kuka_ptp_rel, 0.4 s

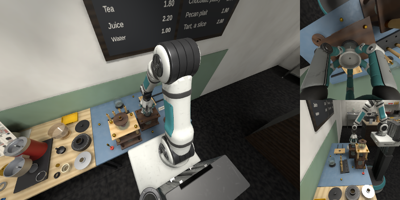R joints 3 17 132 0 30 -15, 441 -20 245, 0 0 -100, 98 19 0, 53, tips 0 -34 146, 32 -10 146, 20 28 146, -20 28 146, -33 -10 146. Torso joints 852. Base. Head -25 52. Camera 10 155 972, 56 -26 -79, -42 -91 0

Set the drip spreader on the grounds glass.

PTP_REL {A1 -0.03, A2 -0.20, A3 -0.19, A4 0.00, A5 0.39, A6 0.04}
GRIP(57.0)
SET_thumb({thumb_x 0.0, thumb_y -18.4, thumb_z 6.0})
SET_index({index_x 23.4, index_y -7.3, index_z 9.3})
SET_middle({middle_x 15.0, middle_y 18.4, middle_z 9.2})
SET_ring({ring_x -15.5, ring_y 20.8, ring_z 9.3})
SET_little({little_x -22.8, little_y -8.1, little_z 9.2})
